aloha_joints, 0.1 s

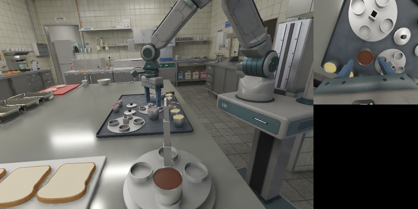R joints -7 35 -30 107 25 44 -55, 534 -137 941, 1 0 -100, 32 -95 0, 74. Torso joints 545. Camera 728 522 1170, -29 -90 -33, -95 32 -5
[-0.122, 0.606, -0.529, 1.867, 0.430, 0.773, -0.966, 0.67, 0.545]

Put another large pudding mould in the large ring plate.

[-0.119, 0.613, -0.524, 1.868, 0.434, 0.764, -0.969, 0.67, 0.545]
